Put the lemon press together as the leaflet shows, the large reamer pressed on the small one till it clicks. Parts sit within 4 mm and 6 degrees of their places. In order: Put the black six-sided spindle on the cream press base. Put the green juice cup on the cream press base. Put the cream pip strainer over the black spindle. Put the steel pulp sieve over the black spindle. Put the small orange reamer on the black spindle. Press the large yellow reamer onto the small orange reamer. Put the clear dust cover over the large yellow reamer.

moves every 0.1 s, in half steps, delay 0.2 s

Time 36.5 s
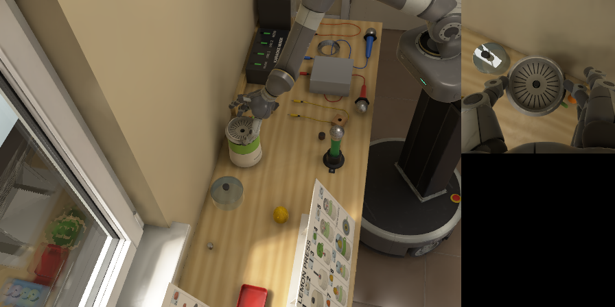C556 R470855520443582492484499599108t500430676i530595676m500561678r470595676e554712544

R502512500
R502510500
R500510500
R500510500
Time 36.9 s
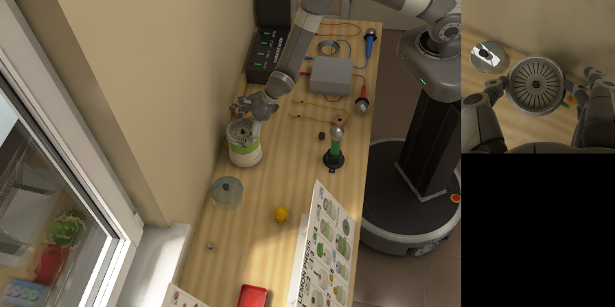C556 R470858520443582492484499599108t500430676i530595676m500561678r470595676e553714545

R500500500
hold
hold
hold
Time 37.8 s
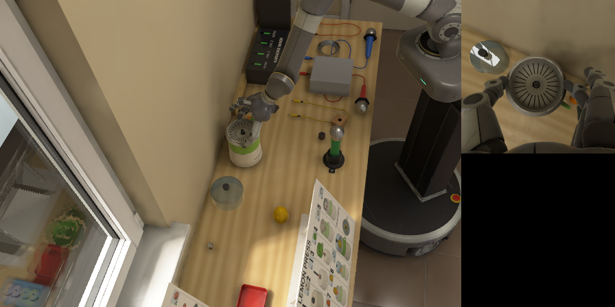C556 R470858520443582492484499599108t500430676i530595676m500561678r470595676e553715545

hold
hold
Rt500523501m500465497
R500498500t500508501m500488500
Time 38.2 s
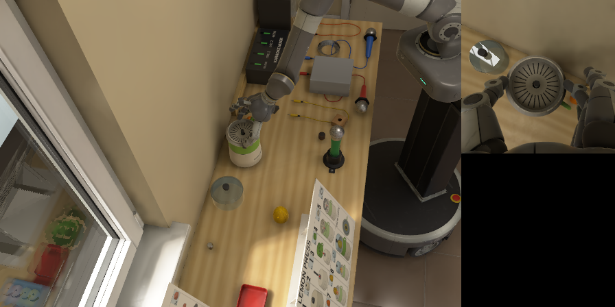C556 R470859520443582492484499599108t500430676i530595676m500561678r470595676e552715545

Rt500499500m500501500
Rt500498500m500502500
Rt500497500m500503500
Rt500496500m500503500
Rt500491501i500514492m500518500r500514492
R506488506t500503500i500530481m500491500r500529481
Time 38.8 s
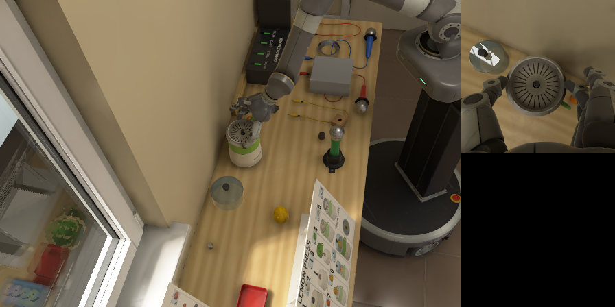C556 R470858520443582492484499599116t500426676i530595676m500565678r470595676e553715545

R512466516500502500500t500507500m500489500
R525454537500504502500m500490499
R545464563500506500500m500492500r500506495
R558476581500510500500t500503500m500489500
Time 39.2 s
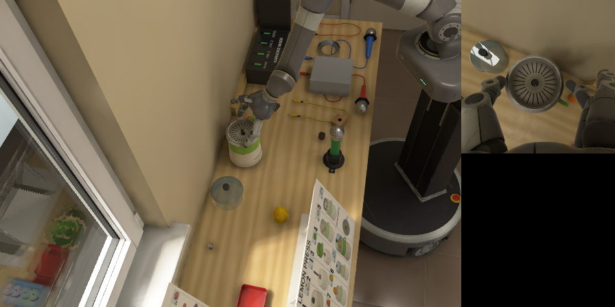C556 R472854523443582493485499599109t500428676i530622659m500560678r470621660e556709548

R560482587500516500500t500505500m500488500
R560488587500518500500t500509500m500488500
R560490585500518500500t500512500m500488500
R562494587500518498500t500512500m500488500
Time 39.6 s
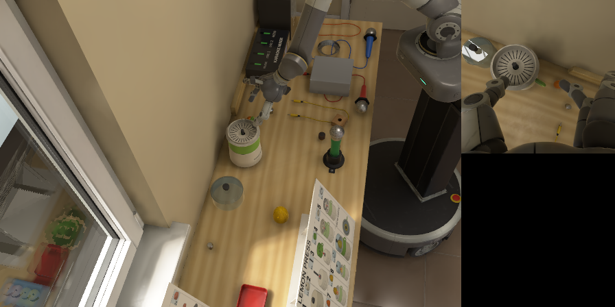C556 R484848541442582498495498600095t500432676i530623659m500550678r470624657e564702560

R562494587500518498500t500511500m500488500
R562496585500518500500t500510500m500495500
R560496585500518500500t500509500m500495500
R560500587500518500500t500511500
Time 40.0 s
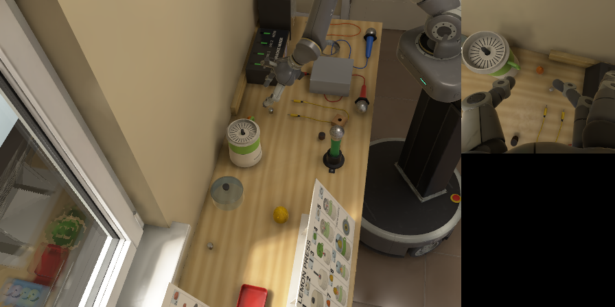C556 R500846563443582507510499599066t500446676i530623659m500536678r470624657e571697571

R560500587500518500500t500512500
R562502585500518500500t500512500
R562504585500518500500t500504499m500493498
R562506587500518498500t500513497i500498501m500478494r500495504
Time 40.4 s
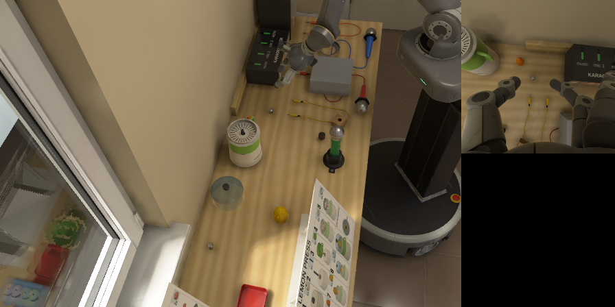C556 R511846580444582514522499598054t500456676i530623659m500533678r470624657e579696582

R560506587500518498500t500503499i500502498m500498499r500501500
R560508585502518500500t500503500i500503497m500507501
R560510587502518500500i500505496m500513503
R560514587500518500500t500500501i500505496
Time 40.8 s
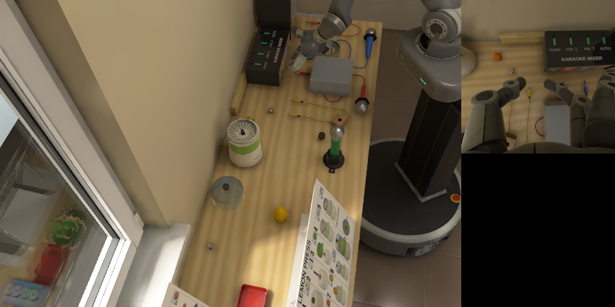C556 R527848602447582522537499593038t500465675i530621661m500526676r470624657e588696592

R560516585500520500500
R562516585500520500500i500501499
R560520585500518500500i500501499
R558524583500518500500
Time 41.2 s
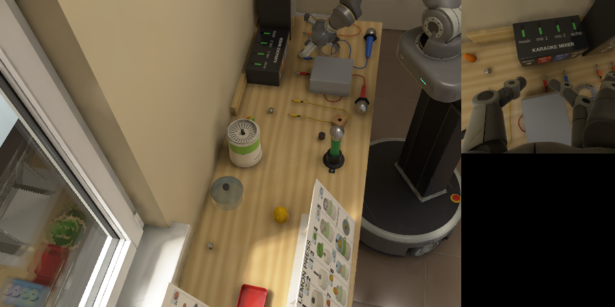C556 R538851619450582529548499587045t500464676i530624658m500533678r470625657e596698602

R558528583500518498500i500502498
R558532581502518498500
R556538579502518500500
R554548577500520500500
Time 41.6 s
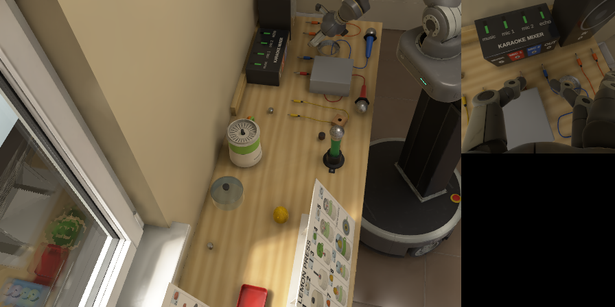C556 R551856638455582535560498580045t500465676i530623659m500533678r470625657e604704612

R552556573500520500500
R545566563502516500500
R535576551502514500500
R523574535500512500500
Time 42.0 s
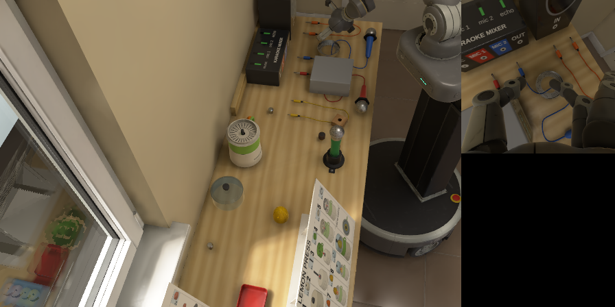C556 R563868655460582541571498571045t500465676i530623659m500533678r470625657e609716623

R514562516500508500500
R506540504
R502516500
R500502500
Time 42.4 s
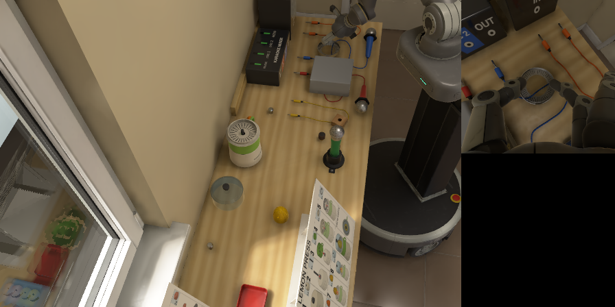C556 R568883661463582544575499566045t500465676i530623659m500533678r470625657e609729629

hold
hold
hold
R500524498
R500548498
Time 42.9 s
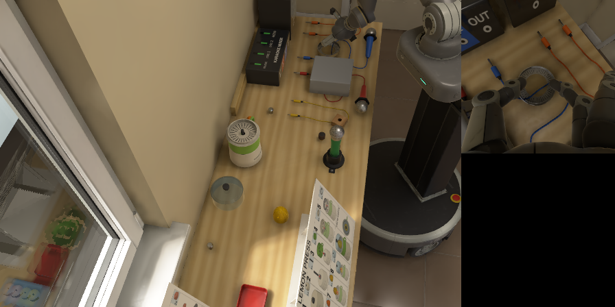C556 R568884661463582544576498565045t500465676i530623659m500533678r470625657e608730629

R500548498
R500534500
R500518500
hold
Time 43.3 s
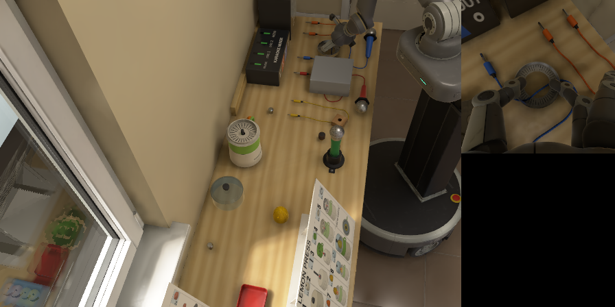C556 R568893661463582544576498566045t500465676i530623659m500533678r470625657e607739632

hold
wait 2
Rt500492500m500509500
R500502500t500491500m500510500
hold
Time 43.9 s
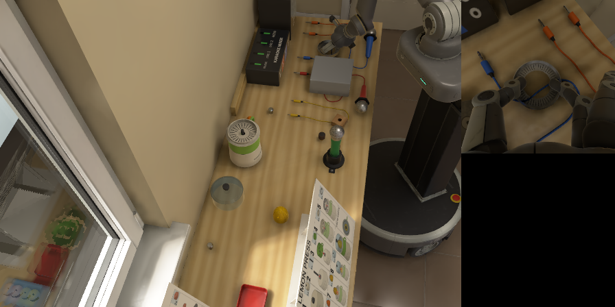C556 R568894661463582544576498565051t500462676i530623659m500536678r470625657e607740632

R500502500t500495500
Rt500495500m500505501
R500504498t500494500m500506501
Rt500493500m500507501
R500506498500500498500
Rt500492501m500508501
Rt500491501m500509501
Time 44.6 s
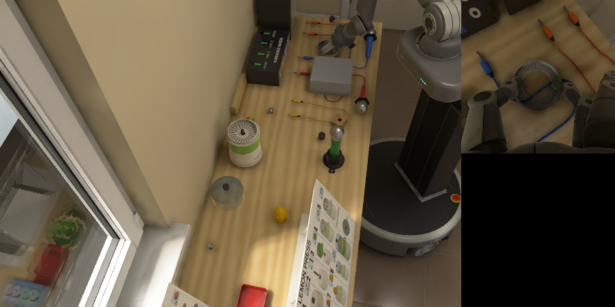C556 R568894661464582545576498565056t500459675i530623659m500538677r470625657e607740632

Rt500490501m500510501
Rm500511501
R500504498t500489501m500512501
R500492498t500488501m500513501
R500478498t500488501
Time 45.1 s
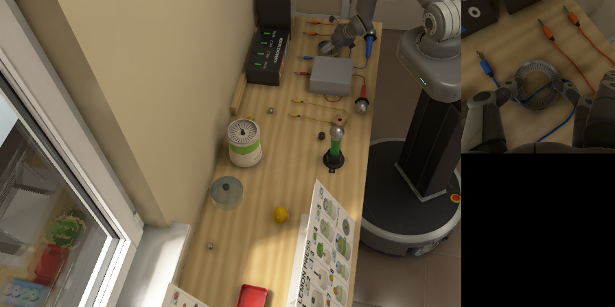C556 R568894661464582545576497566057t500458675i530623659m500539678r470625657e607740632

R500468500t500488501m500514501
R500466500
R500478500t500488501m500515501
Rt500488501m500516501
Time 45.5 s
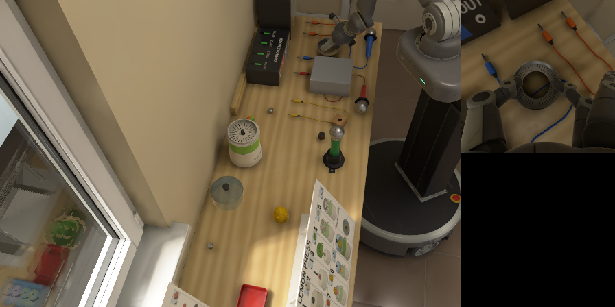C556 R568888661464582545576497566058t500457676i530623659m500538677r470625657e607734630

Rm500517501
Rt500487501m500518501
R500494498m500519501
R494470492m500520501
R486442482500498500500m500521502
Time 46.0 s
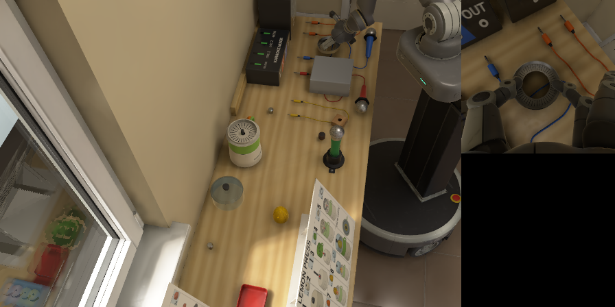C556 R568887661464582545576498565058t500457676i530623659m500538677r470625657e607732630

R479422467500492500500t500486501m500522501
R471416457500488500500
R463418449500484500500m500523501
R457424441500482500500t500485501m500524501
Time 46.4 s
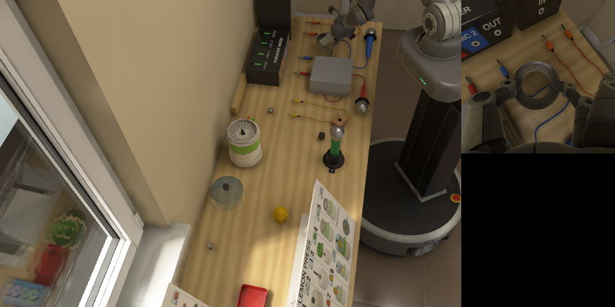C556 R563871654462582543572497569058t500457676i530623659m500539678r470625657e607717623

R453434435500482500500m500525501
R450442429498482500500t500484501
R446450425498482500500m500526501
R444456423500482500500m500527501
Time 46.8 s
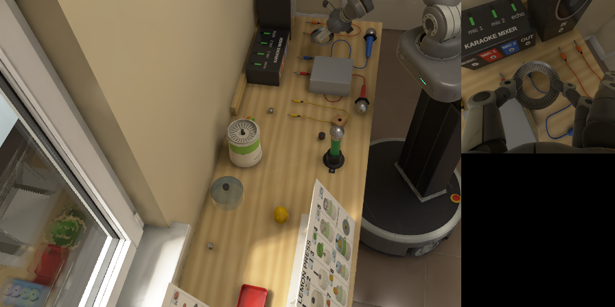C556 R553856640456582537562497578058t500457676i530623659m500539678r470625657e604703611

R442462419500480502500t500483500m500528500
R442468419500480500500
R442474419500482500500m500529500
R440478415498482500500
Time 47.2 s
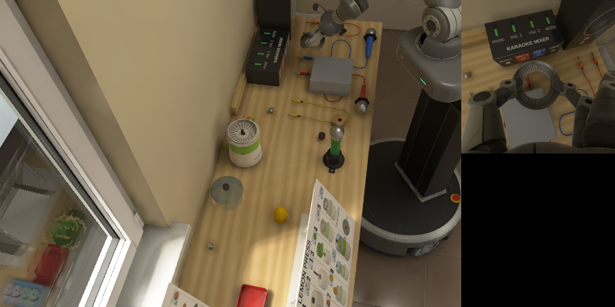C556 R541847622451582531550497586059t500458676i530623659m500539678r470625657e598695600

R440482415498482500500t500482501m500530500
R440484415500482500500m500530499
R440488415500480500500m500531499
R440492415500480500500t500481500
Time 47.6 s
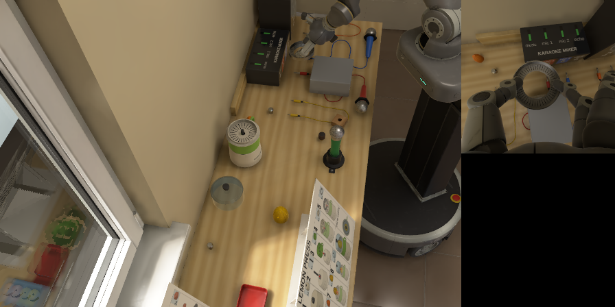C556 R527843603448582524538498592059t500458675i530623659m500539678r470625657e591692589

R440496417500482500500m500532499
R440496415498482500500
R438498413498482502500m500533499
R440500413500482502500t500480501
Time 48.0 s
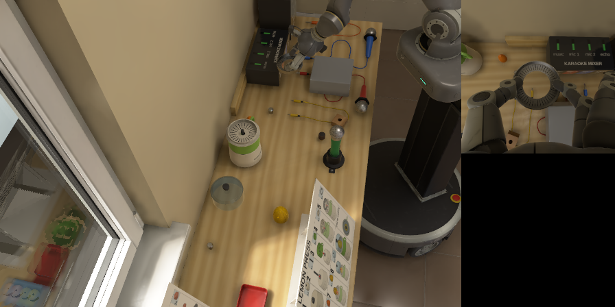C556 R516842586445582517526497597059t500458675i530623659m500540678r470625657e583692580

R440502415500480500500m500534499
R440504415500480500500t500479501m500534498
R440506415500482500500
R440508415500482500500m500535498
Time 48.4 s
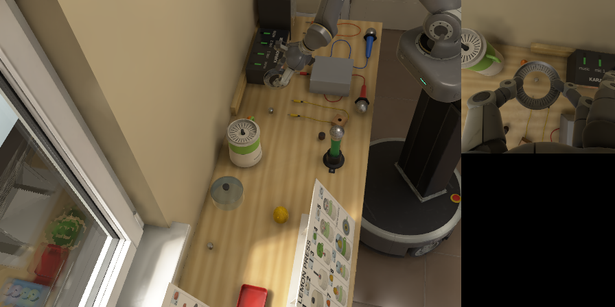C556 R502842566443582508512498599059t500458675i530623659m500540678r470625657e575694570

R440510415500482500500t500478501
R440510415498482500500m500536498
R440510415498482500500
R440512417500482502500m500537498
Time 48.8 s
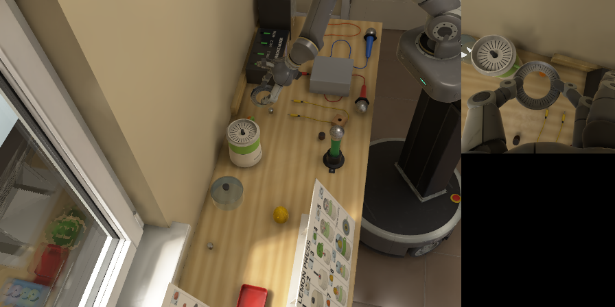C556 R487845545443582499496498600059t500458675i530623659m500540678r470625657e566699560

R442514419500484502500t500477501
R446514423500486500500t500477500m500538497
R457512437500490500500
R469508455m500539497
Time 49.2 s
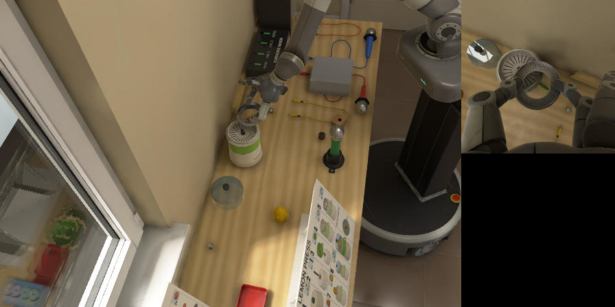C556 R476848528443582493485498599059t500458675i530623659m500540678r470625657e559706549

R485502478t500476500
hold
Rm500539497
Rt500475500m500540497
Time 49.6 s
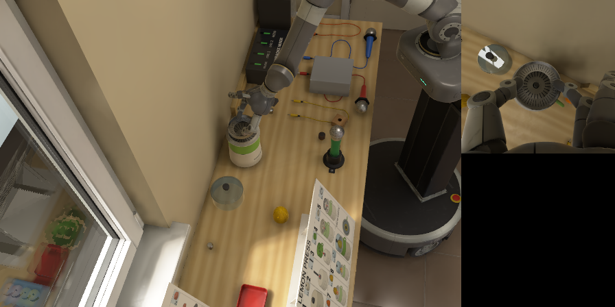C556 R470849520444582491482498598059t500459675i530623659m500541678r470625657e557708544

hold
hold
R500502500500498500500t500474500m500541497
R500506500
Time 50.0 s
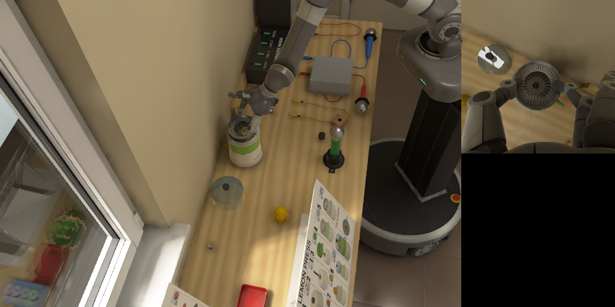C556 R470849520443582491482498598059t500459675i530623659m500541678r470625657e557708544

R500510498m500542497
R500512498t500473500
R500510500
R500510500m500543497
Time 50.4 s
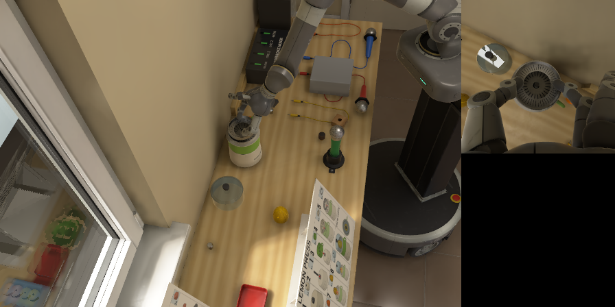C556 R470851520444582491481498598059t500459675i530623659m500541678r470625657e556710545

R500512500t500472500
R500512500
R500510500m500544496
R500508500t500471500
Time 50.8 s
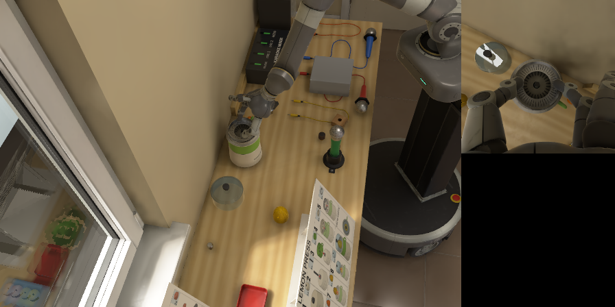C556 R470854520444582491481498598059t500459675i530623659m500541678r470625657e555712545

R500510500
R500512500
R500512500m500545496
Rt500470500
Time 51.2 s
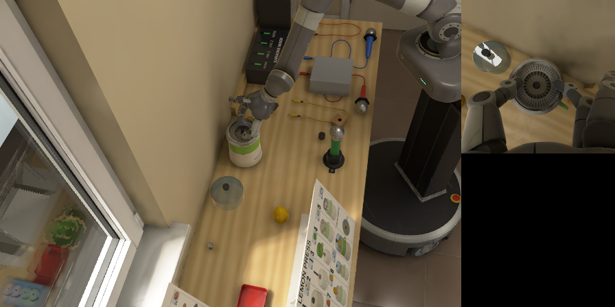C556 R470856520444582491481498598059t500459675i530623659m500541678r470625657e553714546

R502502500
hold
Rt500469500
Rt500478501i500502498m500533499
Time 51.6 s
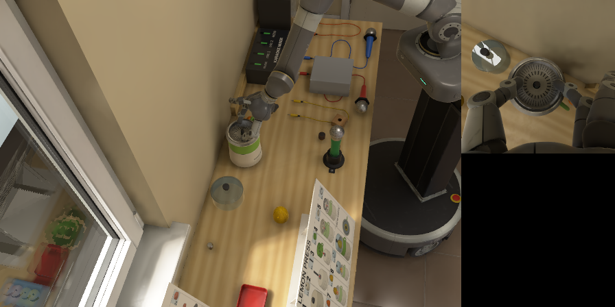C556 R470857520443582491481498598059t500459675i530623659m500541678r470625657e553714546

R500498500t500497502m500505502
Rt500501501m500498501
R500498500t500503500m500496500
Rt500505500m500494499
Rt500502500m500497499
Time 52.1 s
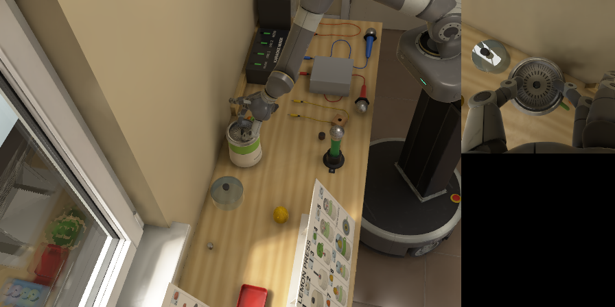C556 R470857520444582491481498598058t500459676i530622659m500540679r470625657e553714546

Rt500511498i500500499m500483496r500496504
Rt500500501i500502498m500500501r500499500
R502482500t500500501i500504496m500501501r500500499
R506458500t500497501i500505496r500502498
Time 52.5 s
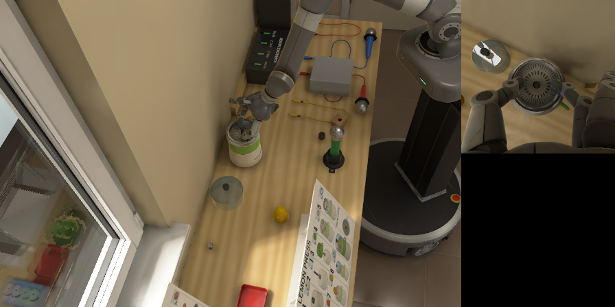C556 R470857520444582491481498598041t500465675i530620661m500529676r470624658e553714546

R532456513500500502500i500505496
R565474530500502502500i500504496
R573494554i500501499
R560510573500504502500i500502498e516492568
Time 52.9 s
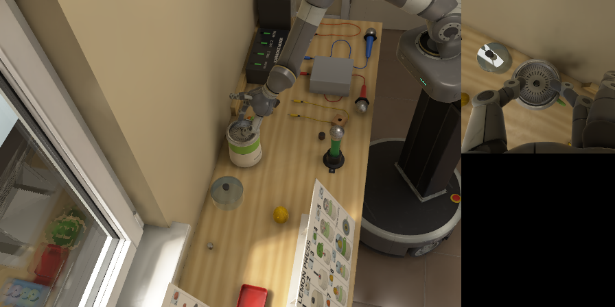C556 R475850521443582491481498598047t500463676i530624658m500534678r470625656e559706550

R544524583500504502500
R528536585500502502500
R512546586500504502500
R498554582498504502500
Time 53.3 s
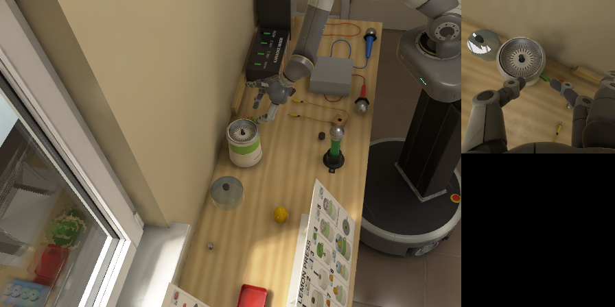C556 R487854540441581493484497599048t500463676i530623659m500534678r470625657e561707566

R484564572498504502500
R475572559500504502500
R467576543502504502500
R461574527500504502500
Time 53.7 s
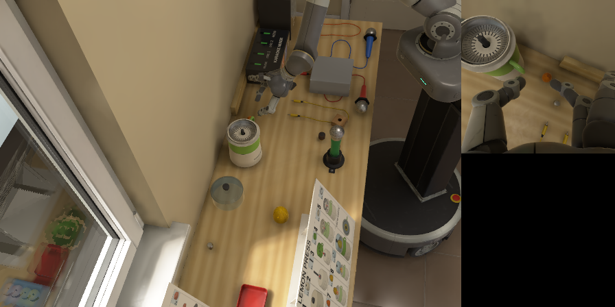C556 R484868556440580494487497599048t500463676i530623659m500534678r470625657e558721580

R464562515500502502500
R472546507500502502500
R484526502
R494510500
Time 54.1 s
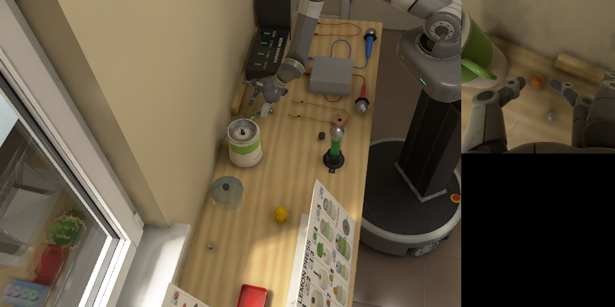C556 R477882561439579495489498599048t500463676i530623659m500534678r470625657e553736583

hold
hold
hold
R498528498502496500500
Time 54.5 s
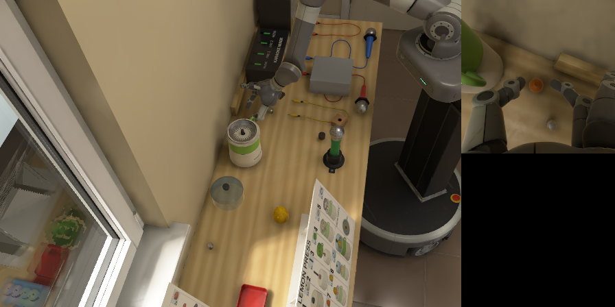C556 R476883561439579496489497599048t500463676i530623659m500534678r470625657e553738583

R498554500502494500500
R500558500500494500500
R500542502
R502522500
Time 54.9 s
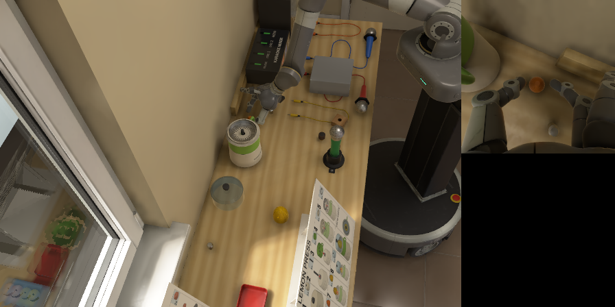C556 R475892561439579494486497599048t500463676i530623659m500534678r470625657e551746585

hold
hold
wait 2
Rt500509500i500502498m500491500
Rt500513500m500488500
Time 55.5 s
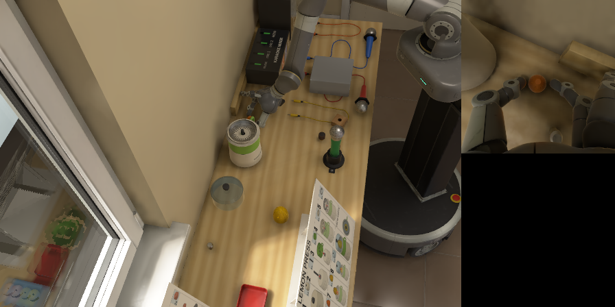C556 R476895561439579494486497599047t500463676i530623659m500534678r470625657e551749585

Rt500513500m500488500
Rt500502499m500497499
Rt500510496i500500499m500482493r500495504
Rt500519492i500497503m500468486r500493506
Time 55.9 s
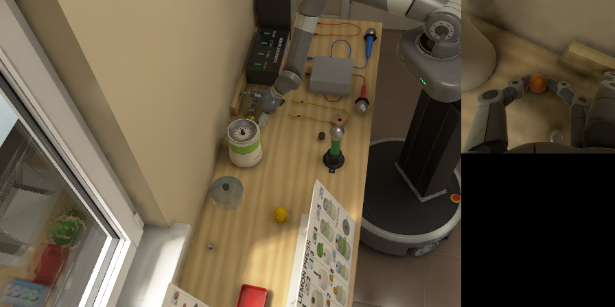C556 R476895561439579494486497599034t500471677i530622660m500528679r470625657e551749585

Rt500525490i500493505m500462482r500493506
Ri500493506r500492506
Rt500525490i500492506m500461482r500492506
Ri500492505r500492506
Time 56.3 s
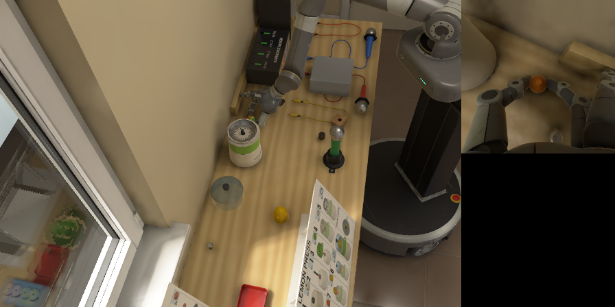C556 R476895561439579494486497599031t500472676i530615665m500526678r470617663e551749585

Ri500492505r500492505
Rr500492505
Ri500492505r500492505
R502484500r500492505
